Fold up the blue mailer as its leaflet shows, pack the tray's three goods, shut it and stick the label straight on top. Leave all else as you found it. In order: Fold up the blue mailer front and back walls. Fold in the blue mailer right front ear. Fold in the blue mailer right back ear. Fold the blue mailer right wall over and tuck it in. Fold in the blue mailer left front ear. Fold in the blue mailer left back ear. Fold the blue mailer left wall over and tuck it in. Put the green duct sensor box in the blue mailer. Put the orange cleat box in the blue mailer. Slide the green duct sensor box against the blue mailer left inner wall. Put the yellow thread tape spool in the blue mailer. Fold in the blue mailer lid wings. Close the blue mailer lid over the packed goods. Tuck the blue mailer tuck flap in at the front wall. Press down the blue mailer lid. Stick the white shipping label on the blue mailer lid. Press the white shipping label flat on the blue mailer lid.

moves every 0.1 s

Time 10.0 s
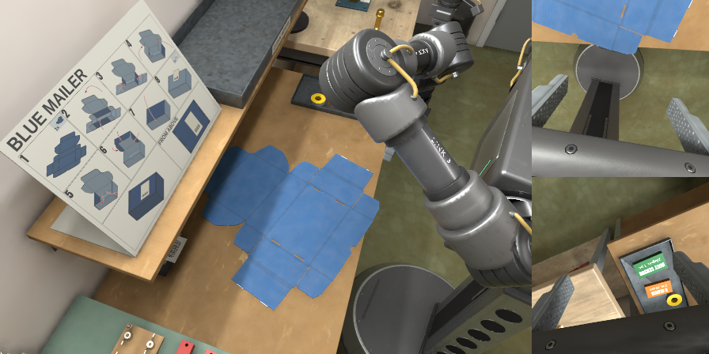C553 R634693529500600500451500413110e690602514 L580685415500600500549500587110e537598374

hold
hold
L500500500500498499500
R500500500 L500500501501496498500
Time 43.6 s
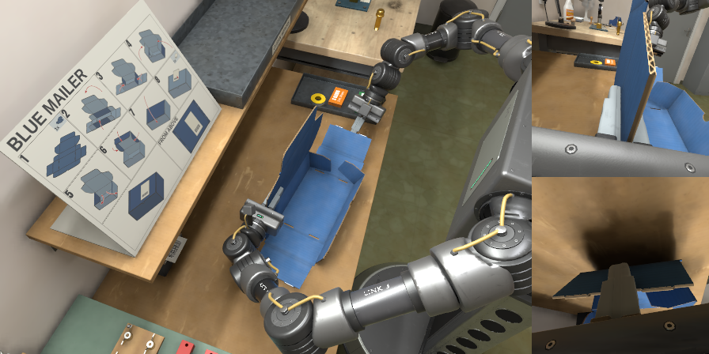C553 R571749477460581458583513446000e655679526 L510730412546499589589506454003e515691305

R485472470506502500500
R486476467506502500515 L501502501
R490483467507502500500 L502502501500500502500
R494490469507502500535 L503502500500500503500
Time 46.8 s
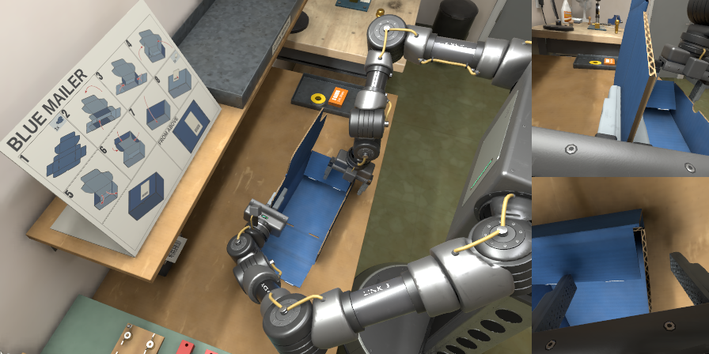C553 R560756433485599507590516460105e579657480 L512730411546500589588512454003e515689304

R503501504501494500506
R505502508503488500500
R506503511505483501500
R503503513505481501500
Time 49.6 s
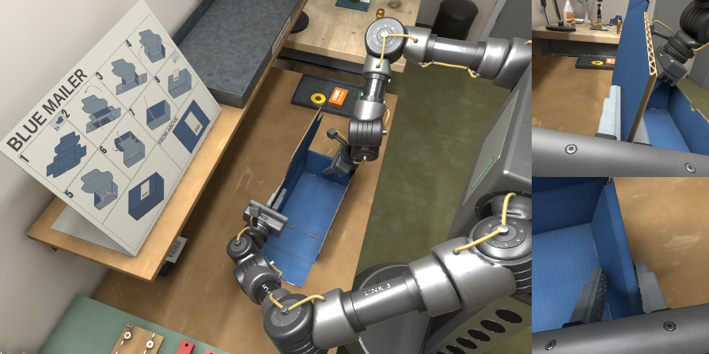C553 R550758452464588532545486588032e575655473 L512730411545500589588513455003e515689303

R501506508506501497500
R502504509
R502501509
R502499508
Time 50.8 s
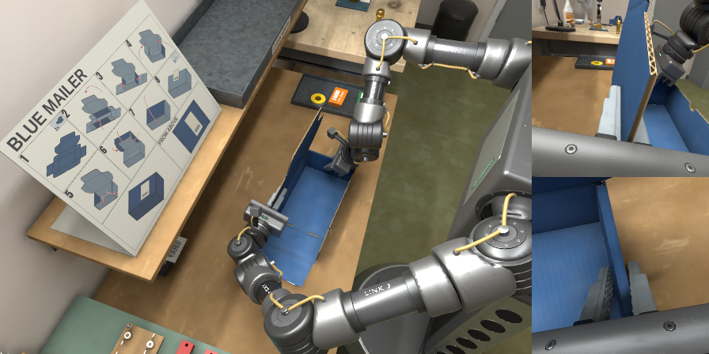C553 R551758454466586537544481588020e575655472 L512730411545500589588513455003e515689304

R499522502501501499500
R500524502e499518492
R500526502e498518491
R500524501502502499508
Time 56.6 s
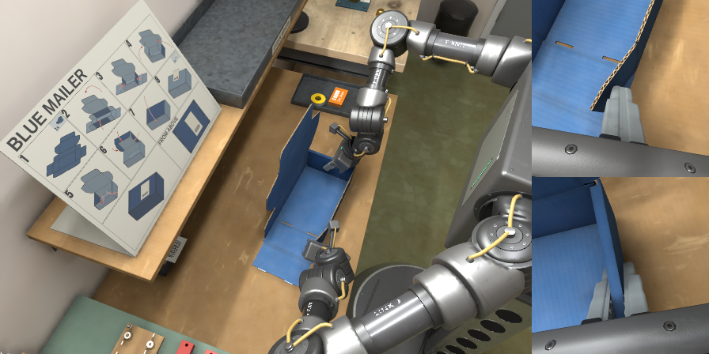C553 R550759454457588521545500589009e583659488 L536756381496578562593526474000e516673283

L476501535492499504500
L488499542492500504500e477490565
L504498543494500503500e482493569
L518499539496500502500e489498564
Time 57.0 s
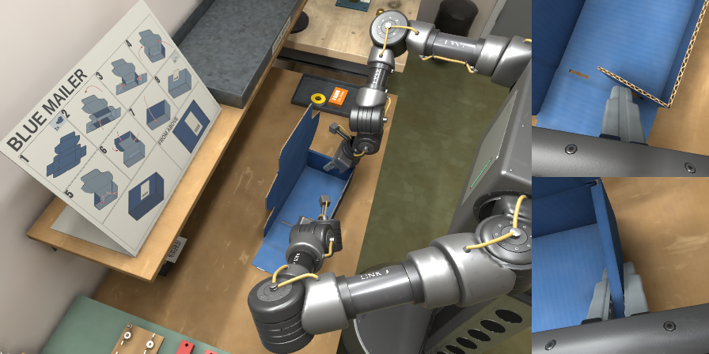C553 R550759454458588521544500590009e583659488 L533756396492583555592527472000e508669305

L530500530
L534500519499500501500
L525501508
L508500502501499500500
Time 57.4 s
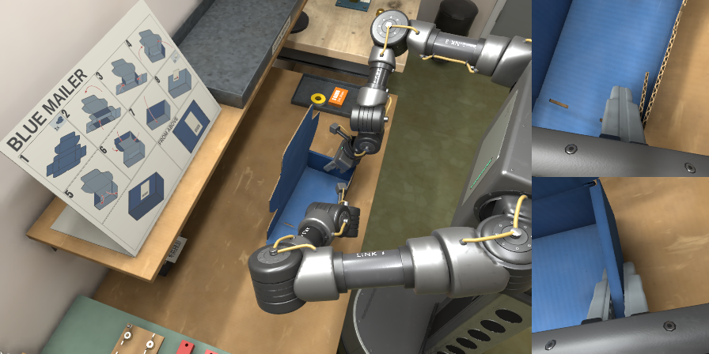C553 R550759453457588520542500591009e584659488 L543756403491584554592528471000e507672322

L481501495504497497500
L459502488507494494500
L446502484509492492500
L444501482510492492500e508495449
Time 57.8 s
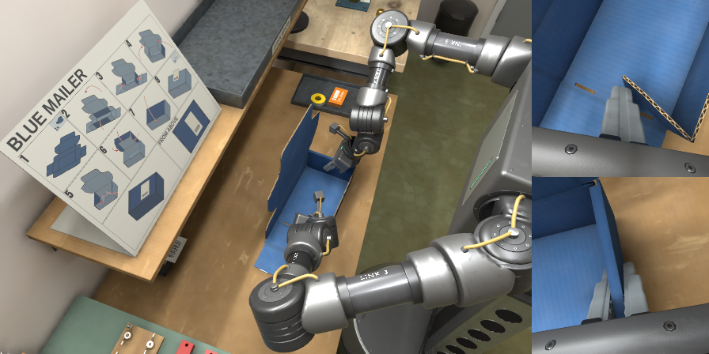C553 R550759453458588520544500590009e584659488 L528757399493579561596522482000e508673307

L447500480509494491500
L449499476509495489500
L452498472508497487500
L454499470508498486500
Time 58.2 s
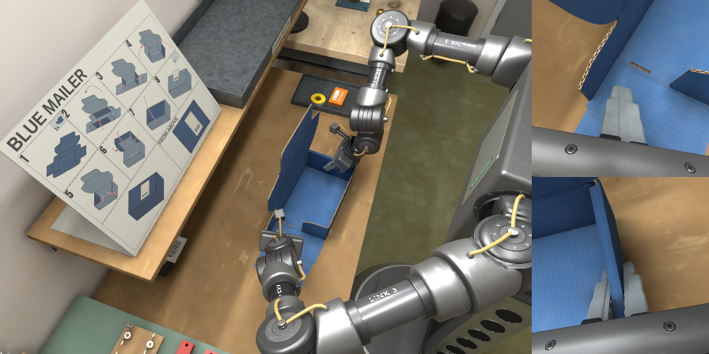C553 R550759453458588520544500590009e584659488 L508756389501572569599509489000e512670291

L456499479507500486500
L460499494506500488500
L472500517504501492500e492504524
L489501533503501496500e491507531
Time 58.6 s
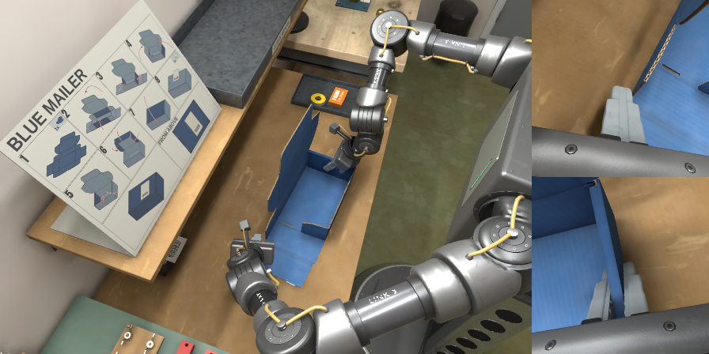C553 R550759453458588520544500590009e584659488 L494757389511566574599496489000e512671291

L510501530502499500500e495506519
L527500517501496503500e502507499
L538500502501493507500e508507482
L541498494502491509500e511508476
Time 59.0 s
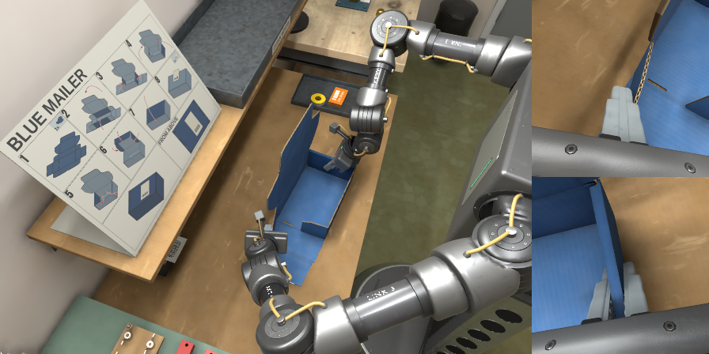C553 R550759454458588521544500590009e584659488 L502757395505565575600500493000e512673293

L543498500501490511500
L541497510499491511500
L534495523495492512500
L526494532491494512500
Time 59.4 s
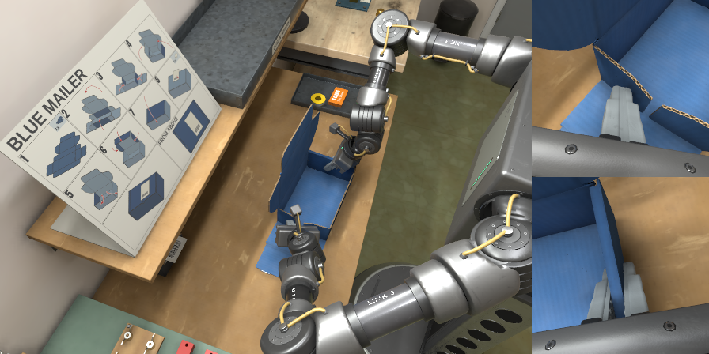C553 R550759453457588520543500590009e584658488 L519755399483567573598517507000e514678292

L513495537488496512500
L501496538486498511500e482488569
L492497535489498510500
L487497530493497508500
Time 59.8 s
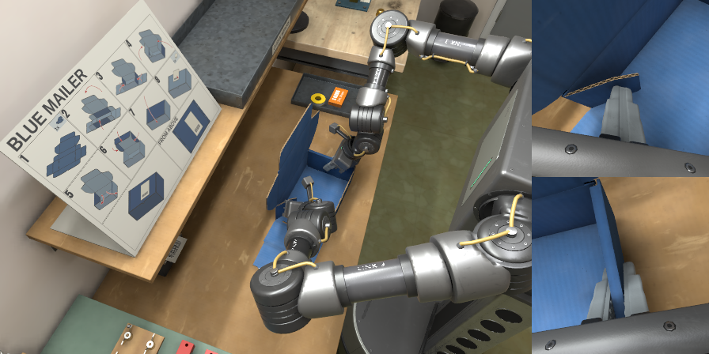C553 R550759454458588521544500590009e584659488 L519754412473574562595530506000e508677315

L491499518497498505500
hold
L498500500
hold
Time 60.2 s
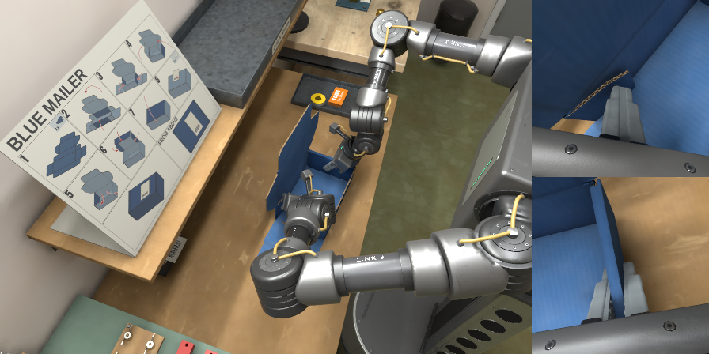C553 R550759453458588521544500590009e583659488 L517754416468574559594535507000e508676322

hold
hold
hold
R501499500
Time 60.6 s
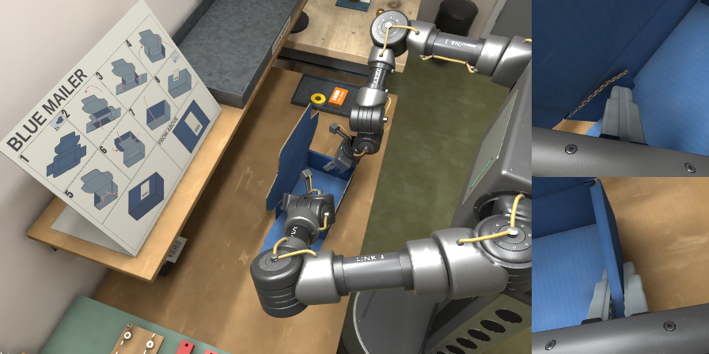C553 R550759453458588521544500590009e584659488 L517754416468574559594535507000e508676322

hold
hold
hold
R501500500 L501498495498504501500
L502497490497510501500
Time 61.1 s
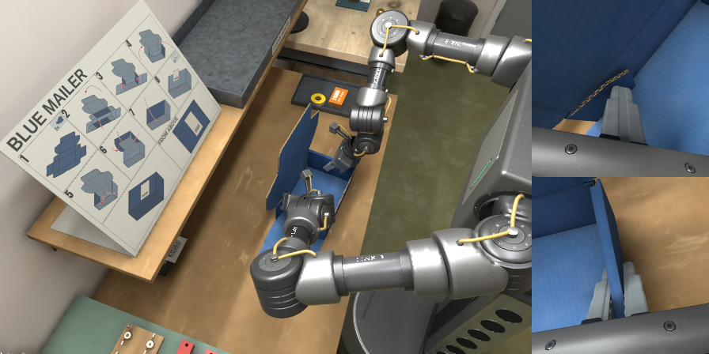C553 R550759453458588521544500590009e584658488 L517754416469574559594535505000e508676321

L503495486495515501500
L503495483494518501500
L503495481493520502500e496479485
L502495480494520502500e497479484
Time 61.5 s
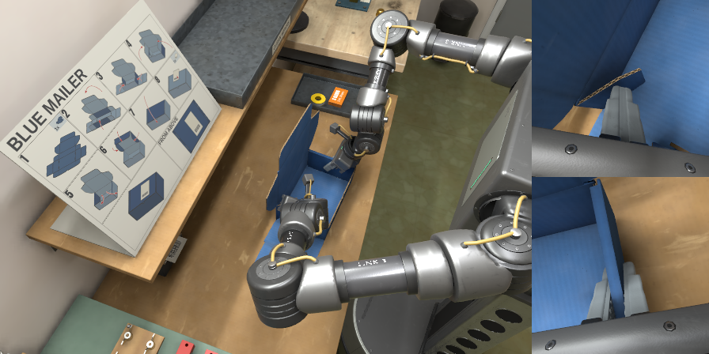C553 R550759453458588521544500590009e584659488 L518752410481578559591536481000e506669315

L496495474495520502500
L491495466496519503500
L488497459497519504500
L487498456499520505500
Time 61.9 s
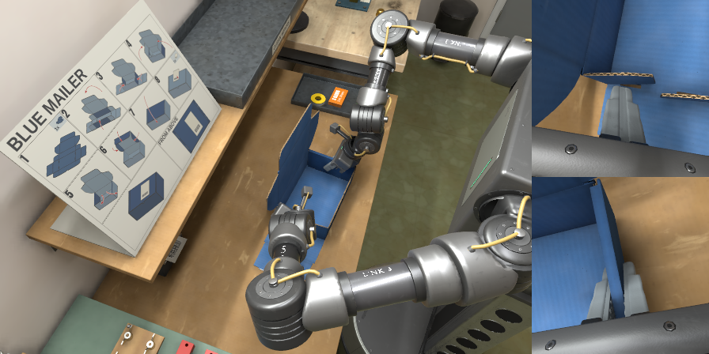C553 R550759454458588520544500590009e584659488 L516750399492581558583538458000e507663303

L488500456499520505500
L489501455499520506500e511489462
L491503455499519506500e512490465
L492505454500519507500e513491466
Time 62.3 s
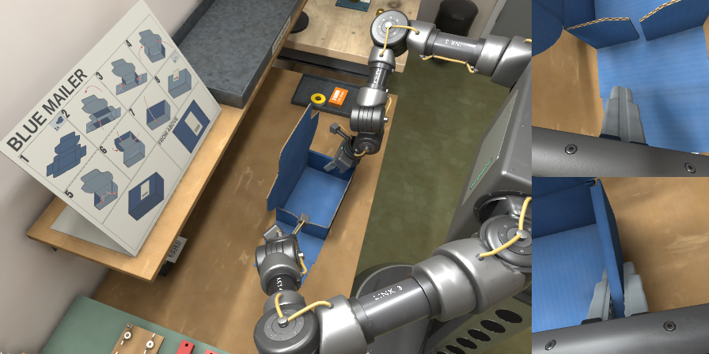C553 R550759453458588520544500590009e584659488 L511750379503582557563543435000e512659287

L492505454500519507500
L492507454500520507500
R500499501498500501500 L491512458501519508500e514503475
R500500502496500502500 L491518464502518509500e512509481
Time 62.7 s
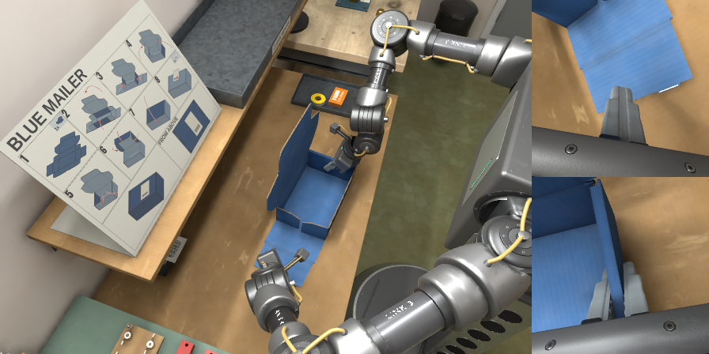C553 R550759453457588520544501590009e584659489 L508753362510582556540549422000e517657275

R501500502494500503500 L494524478503517509500e505513494
R502500502493500503500 L498525494504516509500
L505520510504515509500
L509509519504513509500
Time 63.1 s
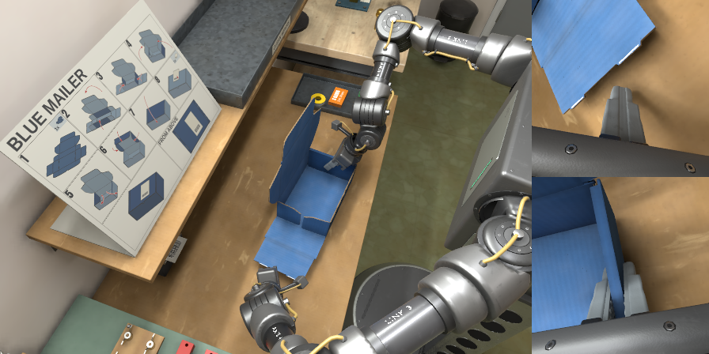C553 R550759454455588514544508590009e589659495 L507762356512581558518555419000e518662275

R500500498501500500500 L511492521505512508500
R499500498504500498500 L510478518506510506500
R499499497505500497500 L509468518506509505500
R498499495504500498500 L510466520507509505500
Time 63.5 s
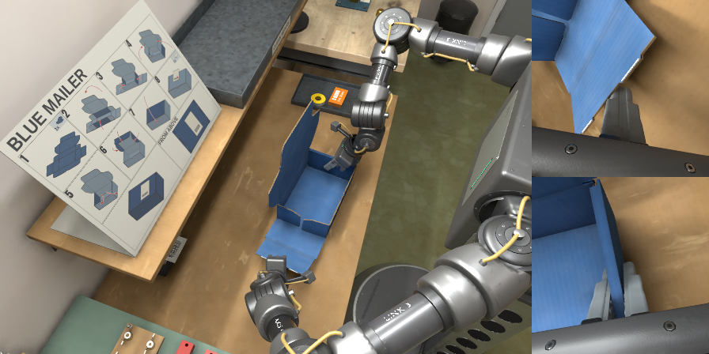C553 R550759454457588518544503590009e586659491 L511756364514578561498562422000e517661276

R499500498503500499500 L511465524507508507500
L513466528508508508500
L513470532506507509500
L512475535505506510512e490491517
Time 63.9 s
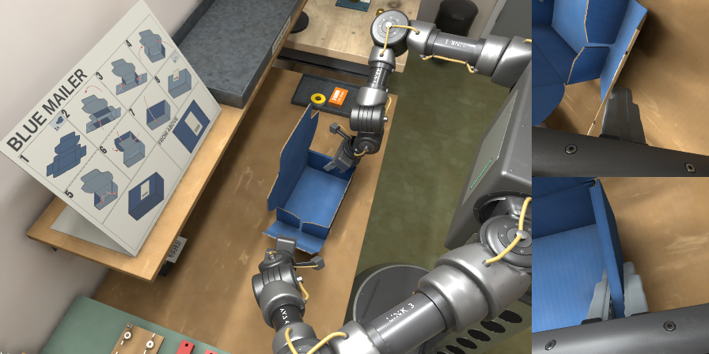C553 R550759454458588520544500590009e584659489 L515743375513573567483568429000e517658276

L510483536503504510500e488495522
L508490534503502510532e489501523
L507496532503501509500
L507500529503499509537
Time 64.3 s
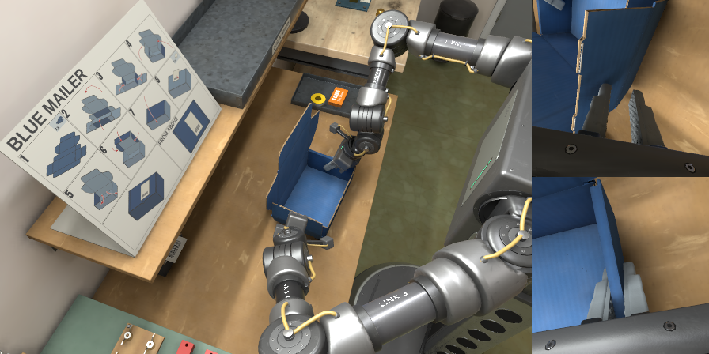C553 R550759454458588520544500590009e584659488 L518738387507572569472568432022e512657285

L507504525501498508500
L508509520500497506522
L508512519498497506500
L509516519495497507494
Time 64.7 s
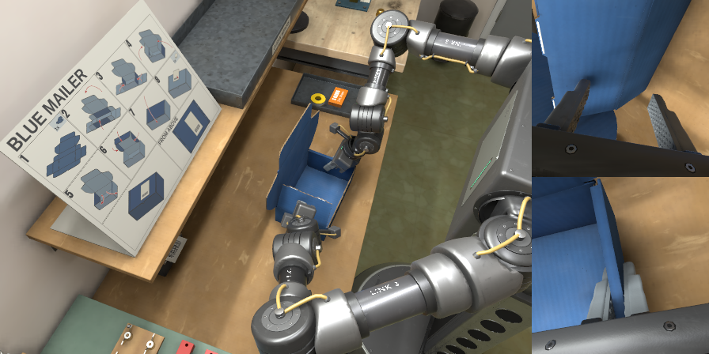C553 R550759454458588521544500590009e584659488 L521741397497572570467565432065e509662294

L509519518490497509500
L508520516487497511491
L506518512485498512500e490490564
L504515509483499512500e492484570
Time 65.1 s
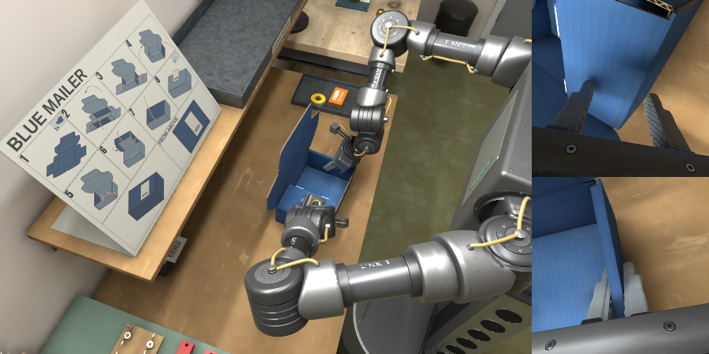C553 R550760454457588521544500590009e584659488 L525748403484580558462549422056e505663314

L500511506482499512500e498481574
L498510503482499512496e505482575
L496509501482499512500
L496511500482499511500
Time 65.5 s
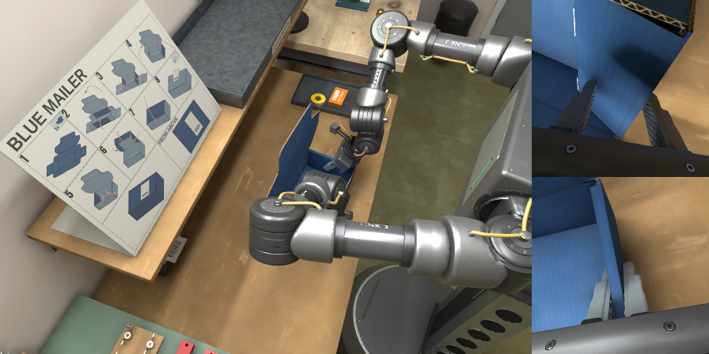C553 R550760454458588521544500590009e584659488 L525752405470588538457523413053e506656341

L496513499481499511500
L495515496481499511489
L493514493481499512500
L492514492483500511490
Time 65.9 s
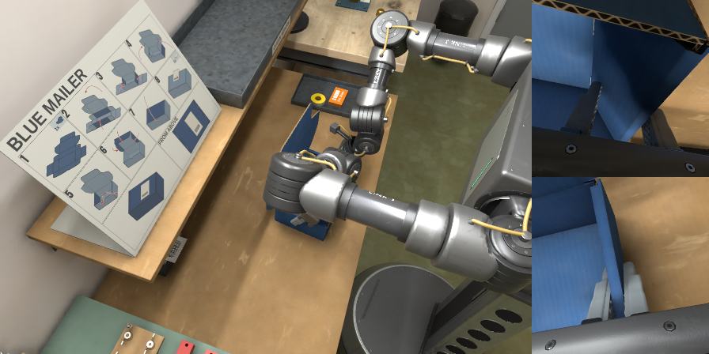C553 R550759454458588521544500590009e584659488 L523757404457589516456495410042e514656365

L492510490487500508486
R500499498 L493506491492499505481
L493503489494499502500
L493501488
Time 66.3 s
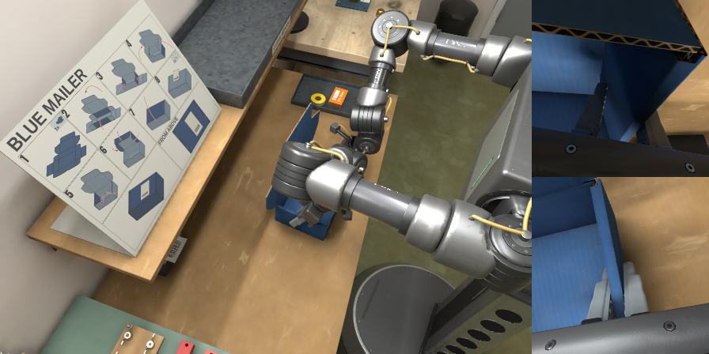C553 R550760454457588521544500590009e584659488 L522758402452587510455485412029e517657370

L493499490
L495498493
hold
hold
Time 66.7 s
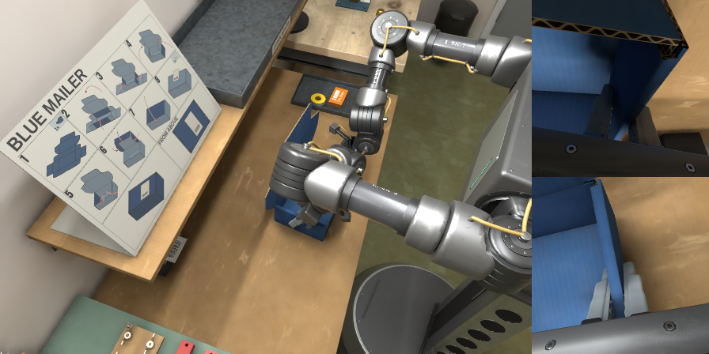C553 R550760453458588520545501590009e584659488 L520757400452587508456483412017e517656370

L498500497497499502497
hold
hold
hold
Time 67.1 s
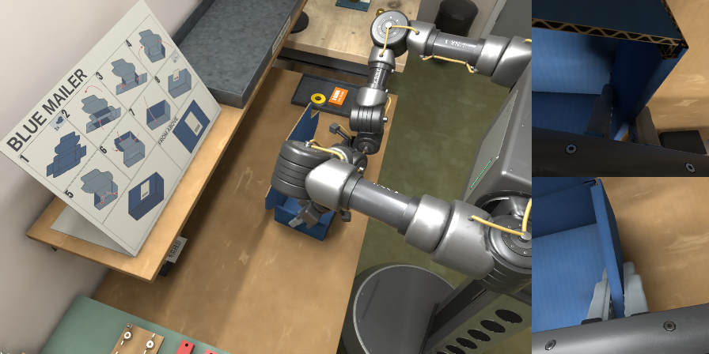C553 R550759453457588520545501590009e584659488 L520757400451587506456481412017e517656371

hold
L498504498
L498508497
L498512497
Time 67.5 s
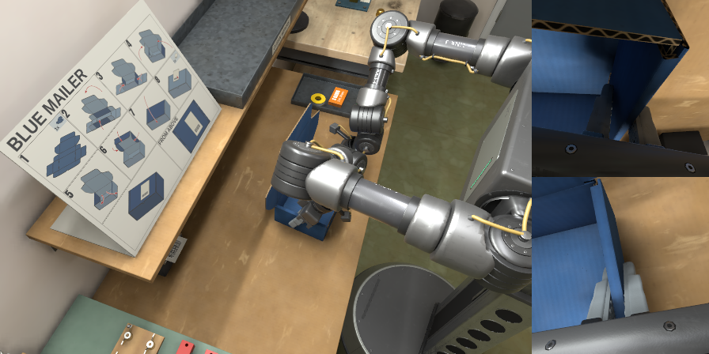C553 R550759454457588521545500590009e584659488 L520758400450587506456481412017e517656371

L498516496498499501508
L498520496e504515504
L498523496497498500508e504516504
L497523496e504516503
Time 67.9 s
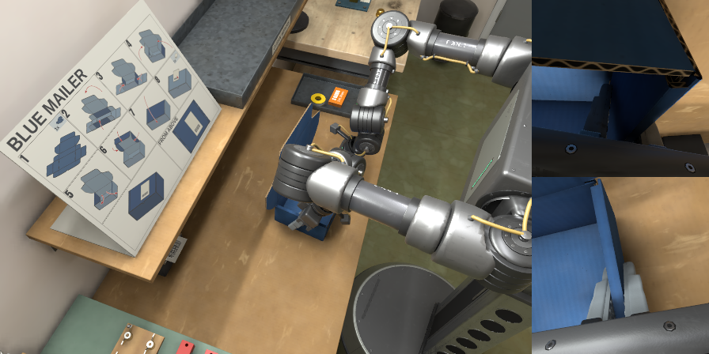C553 R550760454457588521545500589009e584659488 L520761400450587506456481412021e518659371

L497524496498498500508e504518502
L497522496e505517505
L496519497500499504500
hold
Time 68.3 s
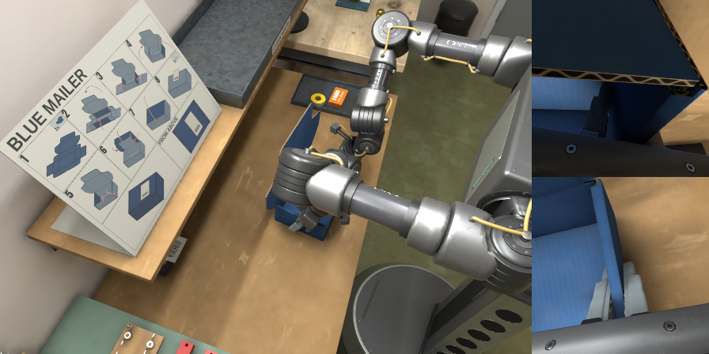C553 R550760454458588521545500589009e584659488 L521763400455589505455482412022e517659370

L495515497500499506510
L495508497501499506504
L495499498502499506504
L495494500506499505500
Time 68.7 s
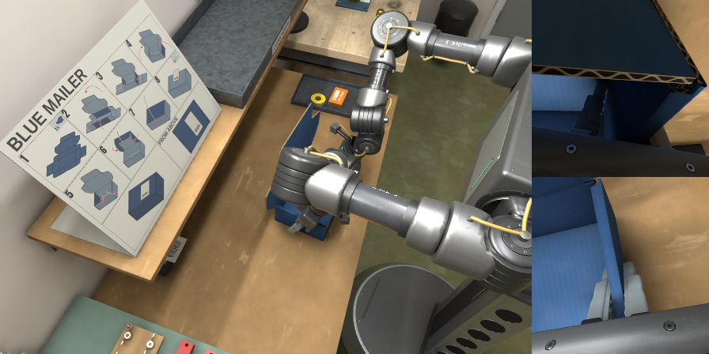C553 R550760454457588521545500590009e584659488 L521763399455589504456481412027e517659370

L496491501510500502518
L498491502514500498500e483501466
L500492502515500495500e480506454
L501496501511500496500e486508464
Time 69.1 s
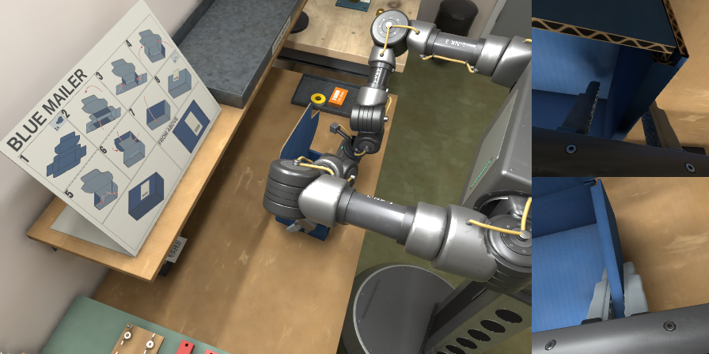C553 R550759454458588520544500590009e584659488 L520760400457589517456496410045e512659359

L500498500
hold
hold
hold
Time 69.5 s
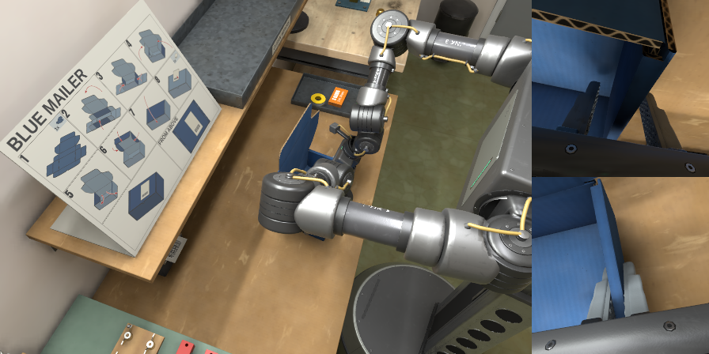C553 R550759454458588520544500590009e584659488 L520759400458588521456501410045e510660355

hold
R500499499500500500521
L501497500500499500500
R501497500500500500526 L503492500501498498500
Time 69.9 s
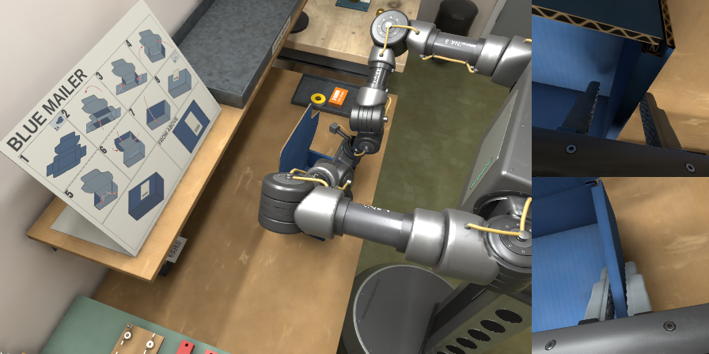C553 R550759453458588521544500590013e584659488 L520759400458588521456501410045e510660355

R502484501498501498500 L507476497501497495500
R504469501497502495506 L509462494502495491500
R506461501496503494500 L510459491504493488500
R508463503495504494505 L508465490506491487500
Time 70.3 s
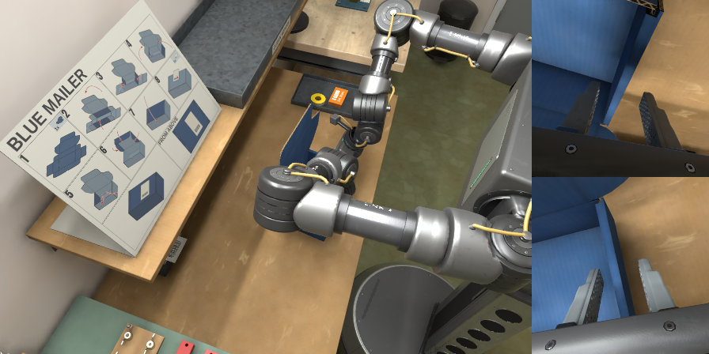C553 R551750454463591518546501589040e585650490 L523747399466592521462508408045e508650350

R508473506495507495500e509473511 L503477489508490486500
R509483510495510496505e510479511 L499486489510489486495
R510490513494513496500e511487512 L497492488511488486500
R512494515494514496505e514494516 L497493487511488486500
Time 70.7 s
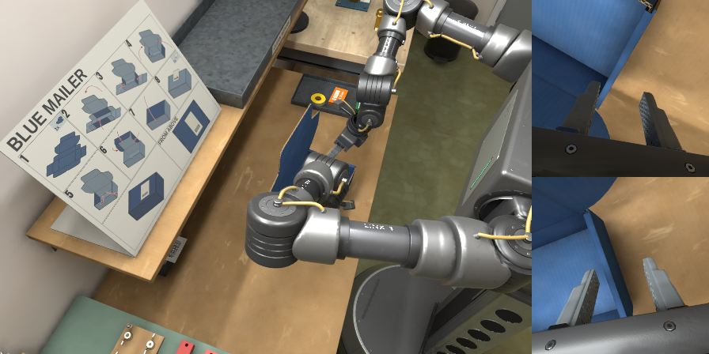C553 R555741457470594515557504582050e589641495 L524740394480593529480525405040e504647330

R512495515494514497500 L496492489510489486500
R512496515495514497506 L497492489510489486500
R512495515495514497500 L497492489511488486500
R511495515494514497505 L496492488511488486500e508507449
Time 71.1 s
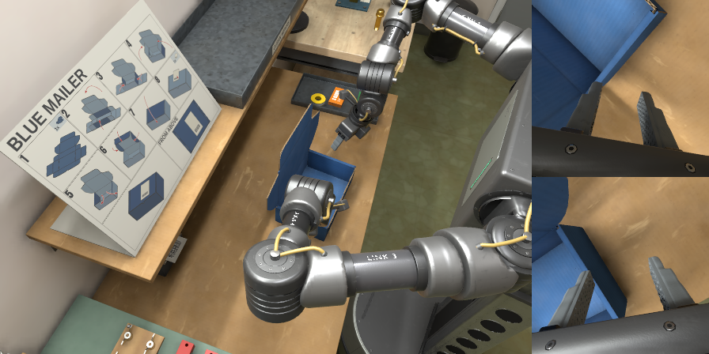C553 R560739463477596513572507569061e594640502 L523737390492591540501540409040e505650309

R511495515494514497500 L496492488510488486500e509505454
R512496516495514497508 L496491489511488486500e512505455
R513496518495514497500 L497491489511488487500
R513497520496514497500 L496492489510489487500
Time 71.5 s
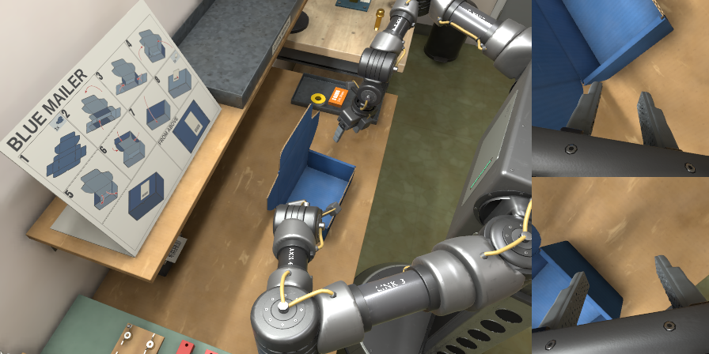C553 R564738470483598510584509554074e602639508 L521733385500585553524551417040e509652291

R513497522497514498500 L495491489510489486500
R514498525497514498500 L495492490511489486500
R515499530498514498500 L494492491511489485500
R516499533499514498500e525497516 L494492493510490485500
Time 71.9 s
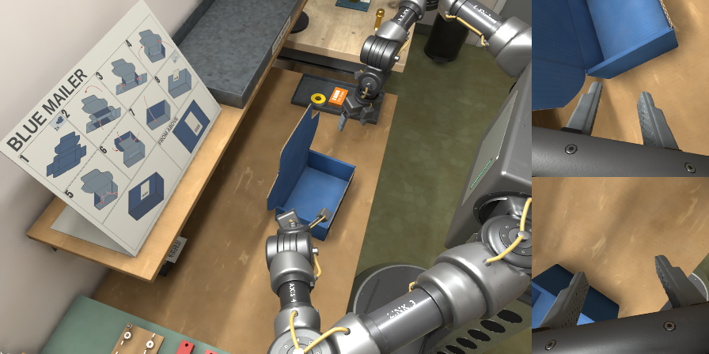C553 R569737479488599508593508536074e611638515 L519730381507576565546555430040e516655277

R517500537500514498500e526497515 L493492494509491485500
R517501539501514498500e527498515 L492493496509491484495
R518502540501514498500e526501513 L492493498509492484500
R518502541502514498500e525500512 L491493500509493483500
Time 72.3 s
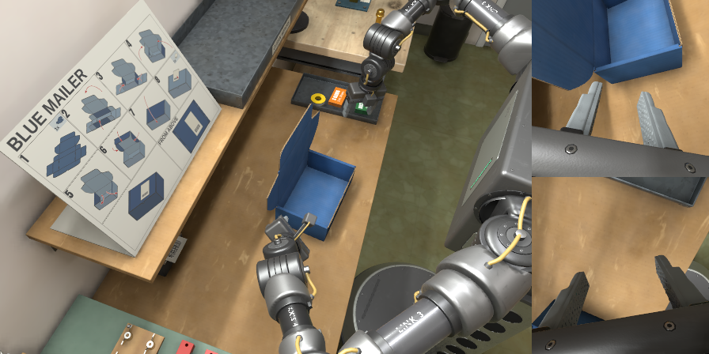C553 R576737494492599511598506518074e621638521 L516727379514565575565551444038e520657271

R518502543502514498500 L490494501509493482500
R518502542502514498500 L489495503509494482500
R518502542502514498500 L489495504509495482500
R518502541502514498500 L489495505509495482500
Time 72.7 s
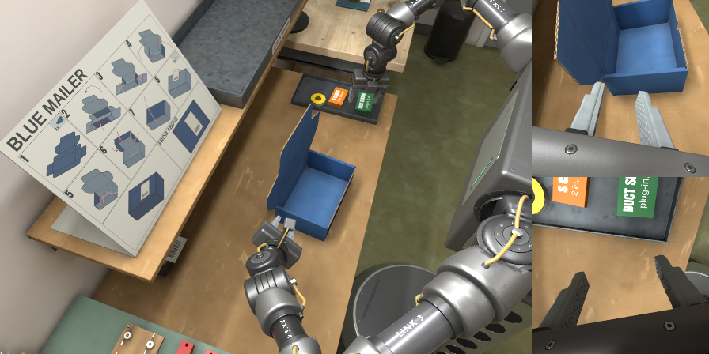C553 R583738511497599514600503499074e631639525 L512725380521551583580540455035e521660270

R518502542502514499500 L488495505509495482500
R518502541501514499500e518501505 L488495505509495482500
R517504539501514499500 L488494505509495482500
R515507535502512498500 L488494505509495481500
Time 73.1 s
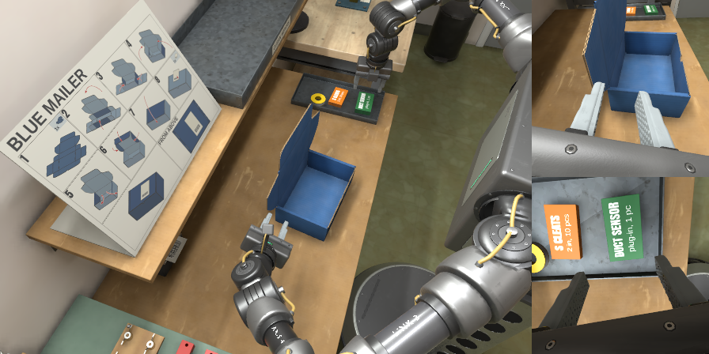C553 R590739527502599516598501480074e639639528 L507723382526535590591523465035e521665271

R512518526502509498500 L486494505509495481500
R506528515501505499500e501523502 L487495505508496482500
R503530506e499525501 L489496504507496486500
R501524502 L492497503506497490500e500511505
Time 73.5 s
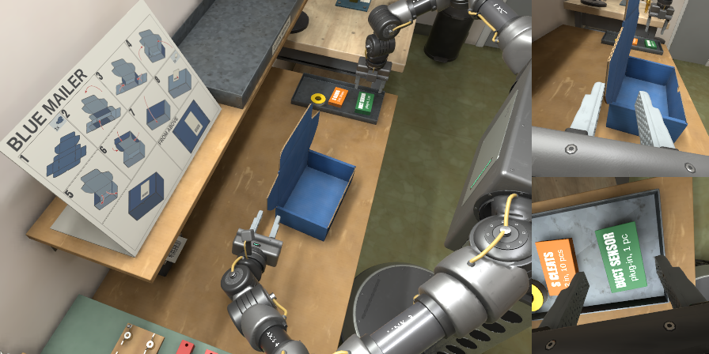C553 R593746534505599516596500471074e640647528 L503721384527520594596506471035e521672273

R500513500 L496498501503498494500
hold
R500501499
hold
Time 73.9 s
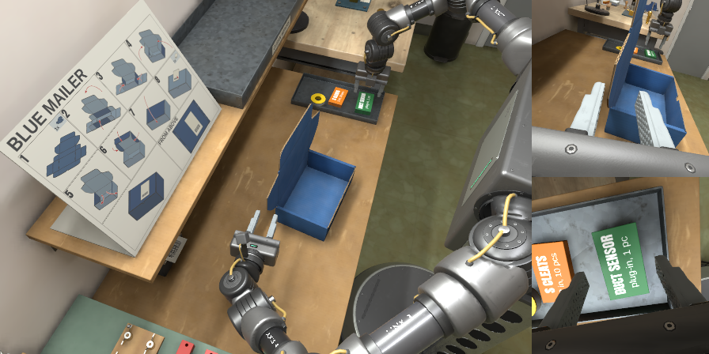C553 R593751534505598517596500472074e639648528 L501720384526514595596500473035e521673274

hold
hold
R500514499500498500500
R499529498500497500500
R500536498500497500500
